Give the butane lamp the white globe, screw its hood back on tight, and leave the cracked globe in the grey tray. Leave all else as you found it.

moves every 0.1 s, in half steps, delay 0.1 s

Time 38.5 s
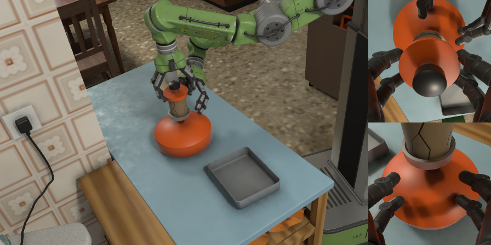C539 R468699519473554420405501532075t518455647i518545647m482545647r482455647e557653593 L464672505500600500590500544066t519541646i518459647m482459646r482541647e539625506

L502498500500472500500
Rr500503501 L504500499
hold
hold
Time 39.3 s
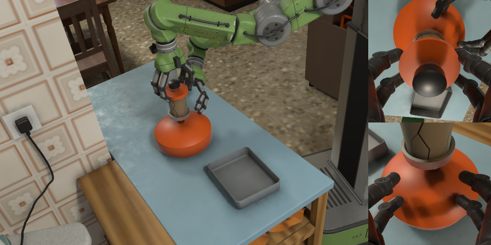C539 R468699519473554420405501532075t518455647i518545647m482545647r482454646e557653593 L464668505500600500578500562065t519540646i518459647m482459646r482541647e539624506

L515452441500488500500
Rr500504501 L521468411500482500500
L527488391500480500500
L529498383500478498500
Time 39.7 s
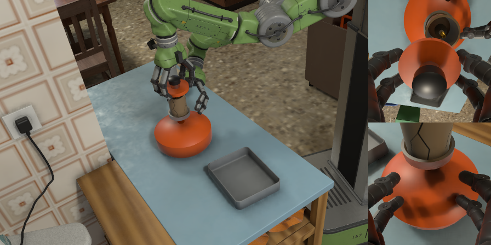C539 R468699519473554420405501532075t518455647i518545647m482545647r482455647e557653593 L467661489499600500571500570065t519540646i518459647m482459646r482541647e540624498

R503502495 L529498385500476498500
R501482496 L532498386500476500500
R501456496 L534500390500476500500
R501426496500504502500r500500499 L541498390500476500500
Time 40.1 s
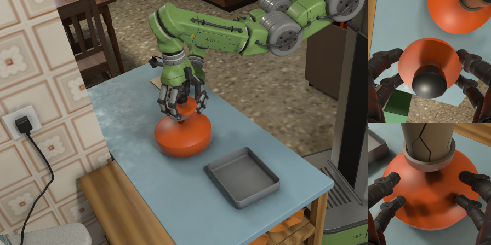C539 R468695518473555421405500533075t518455647i518545647m482545647r482458647e558653593 L473662465500600501558500581065t519540646i518459647m482459646r482541647e543624487

R505416497500508500500r500498499 L548496395500476500500
R504428491500516500500r500497499 L555496397498476500500
R502450483502524500500r500498500 L559498400498476500500
R501472477503528497500 L564500403498478498500
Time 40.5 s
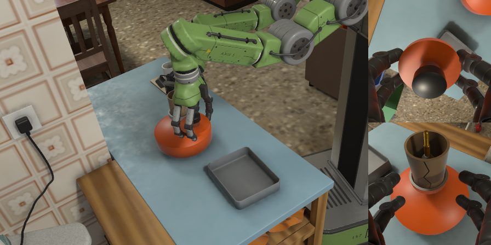C539 R468681516465556425409500542075t518455647i518545647m482545647r482456646e562651593 L483661443499600501543500590065t519540646i518459647m482459646r482541647e548625476

R501486477503530497500 L567500405500478498500
R501492477502530500500 L567500407500476500500
R501494477502530500500 L569500408500476500500
R501492477502530500500 L570500412498478500500
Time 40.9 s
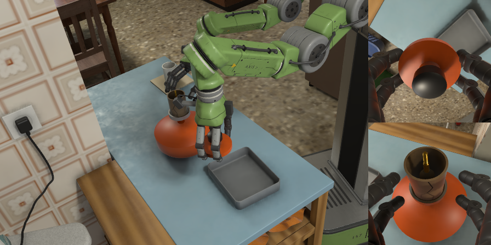C539 R467679511451558435420501561075t518455647i518546647m482545647r482455647e565651591 L496662423499600501528499596065t519540646i518459647m482459646r482541647e555626466

R499494478502528500500 L566498419498480498500
R493498477502520500500 L553496437500484498500
R484502477 L538496459500488500500
R487504487500504500500 L520498481
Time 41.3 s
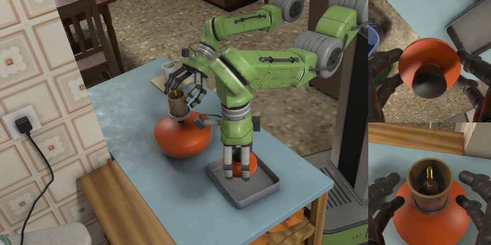C539 R465679506442559443430500571075t518455647i518545647m482545647r482455647e564649587 L507662409499600501516499599065t519540646i518459647m482459646r482541647e560625459

R493502497
R501500504 L501496504498500498500
hold
hold
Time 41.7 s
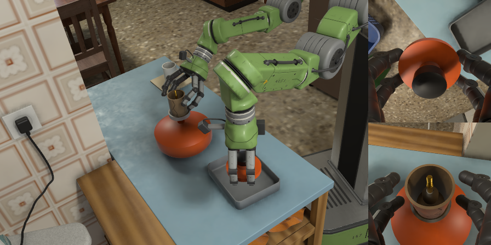C539 R464680506442559444431500572075t518455647i518545647m482545647r482455647e563649586 L507663408500600500515500599065t519540646i518459647m482459646r482541647e560625459

Lt499490499i501516498m501516498r501484498
L503496503
Li501516498m501516498r501484498
R501500504 Li501516498m501516498r501484498
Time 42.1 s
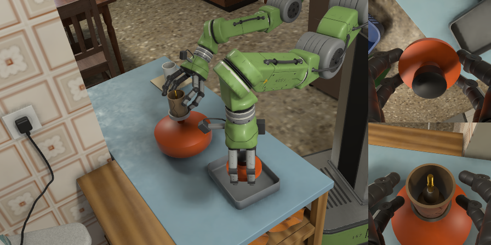C539 R464680505442559444430500572075t518455647i518545647m482545647r482455647e563649586 L507662408500600500515500599065t519541646i518459647m482459646r482541647e560625459

Li501516498m501516498r501484498
Li501516498m501516498r501484498
Li501516498m501516498r501484498
Li501516498m501516498r501484498
Rt500505500i500495500m500494500r500506500 Li501516498m501516498r501484498
Rt500511500i500489500m500489500r500511500 Li501516498m501516498r501484498
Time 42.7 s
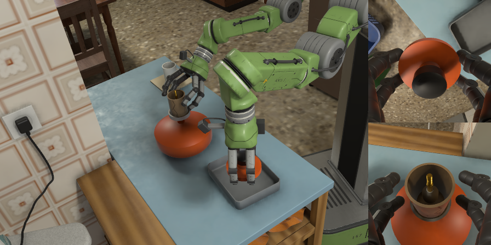C539 R464680506442559444430500572074t518455647i518545647m482545647r482455647e563649587 L507662408500600500515500599065t519541646i518459647m482459646r482541647e560625459

R501498504t500512500i500488500m500488500r500512500 Li501516498m501516498r501484498
Rt500512500i500488500m500488500r500512500 L503496503i501516498m501516498r501484498
Rt500512500i500488500m500488500r500512500 Li501516498m501516498r501484498
Rt500501500i500495500m500499500r500501500 Li501516498m501516498r501484498
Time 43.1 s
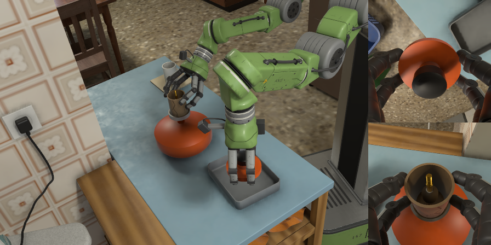C539 R464680506442559444430500572049t518468647i518533647m482534647r482467647e563649587 L507662408500600500515500599065t519541646i518459647m482459646r482541647e560625459

Rt500503498i500494498m500493498r500506498 Li501516498m501516498r501484498
Rt500507498i500488497m500487497r500511497 Li501516498m501516498r501484498
Rt500511497i500486496m500484496r500515496 Li501516498m501516498r501484498
Rm500485497 Li501516498m501516498r501484498
R503492503i500487497 Li501516498m501516498r501484498
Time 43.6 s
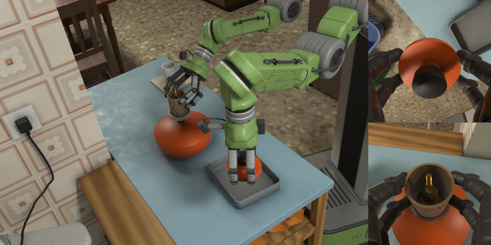C539 R464680506442559444430500572047t519469646i518532646m482533647r482468646e563649587 L507662408500600500515500599065t519541646i518459647m482459646r482541647e560625459

R503484503t500509498r500514497 Li501516498m501516498r501484498
R503468503 Li501516498m501516498r501484498
R501448504 Li501516498m501516498r501484498
R501426504 Li501516498m501516498r501484498
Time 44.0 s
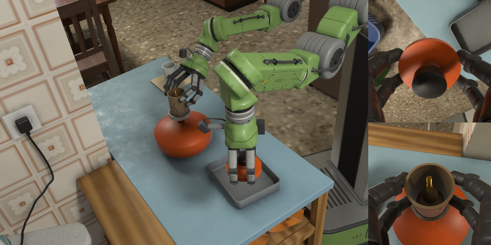C539 R465676506442559444431500572047t519469646i518532646m482533647r482468646e563648587 L507663408500600500515500599065t519541646i518459647m482459646r482541647e560625459

R501408504e483482489 Li501516498m501516498r501484498
R509404496500498500500e482480486 Li501516498m501516498r501484498
R521408483500496500500e484478483 Li501516498m501516498r501484498
R538442461500492500500e494484481 Li501516498m501516498r501484498
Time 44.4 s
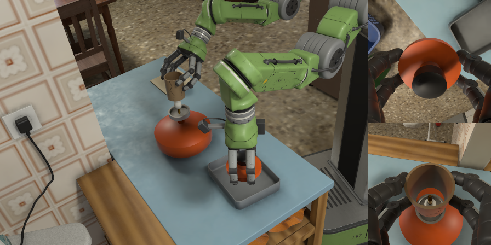C539 R465658505442559443430500571047t519469646i518532646m482533647r482468646e561644584 L507662408500600500515500599065t519541646i518459647m482459646r482541647e560625459

R556488440500488500500 Li501516498m501516498r501484498
R568534429500486500500 Li501516498m501516498r501484498
R571550426500486500500 Li501516498m501516498r501484498
R570556431500486500500 Li501516498m501516498r501484498
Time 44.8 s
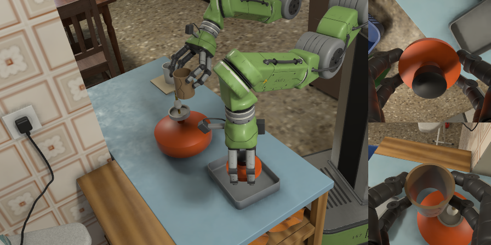C539 R477658492447559439424500566047t519469646i518532646m482533647r482468646e564645581 L507663408500600500515500599065t519541646i518459647m482459646r482541647e560625459

R567560433498486500500 Li501516498m501516498r501484498
R565564434498486500500 Li501516498m501516498r501484498
R565564434498486500500 Li501516498m501516498r501484498
R565564434500486500500 Li501516498m501516498r501484498
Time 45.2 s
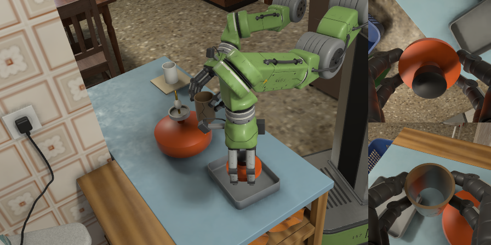C539 R490671477453559434419500558047t519469646i518532646m482533647r482468646e567648578 L507662408500600500515500599065t519541646i518459647m482459646r482541647e560625459

R565566436500486500500 Li501516498m501516498r501484498
R563564436498486500500 Li501516498m501516498r501484498
R562562439498486500500 Li501516498m501516498r501484498
R554554447500488500500 Li501516498m501516498r501484498
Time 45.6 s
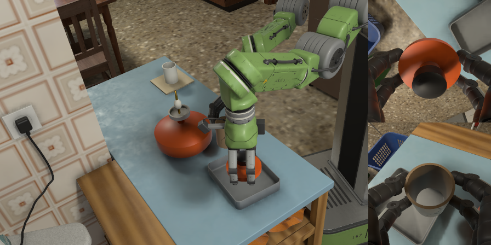C539 R503685463459559430413500550047t519469646i518532646m482533647r482468646e569649573 L507663408500600500515500599065t519541646i518459647m482459646r482541647e560625459

R540538460500492500500 Li501516498m501516498r501484498
R524520478 Li501516498m501516498r501484498
R513508493498498500500 Li501516498m501516498r501484498
Li501516498m501516498r501484498
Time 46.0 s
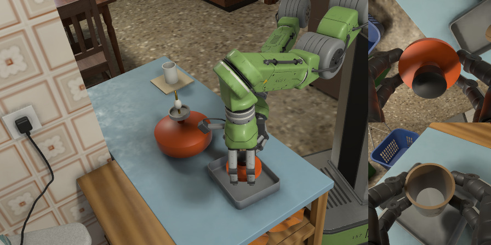C539 R510692455462559428411499546047t519469646i518532646m482533647r482468646e569648569 L507663408500600500515500599065t519541646i518459647m482459646r482541647e560625459

Li501516498m501516498r501484498
Li501516498m501516498r501484498
Li501516498m501516498r501484498
R500500502 Li501516498m501516498r501484498
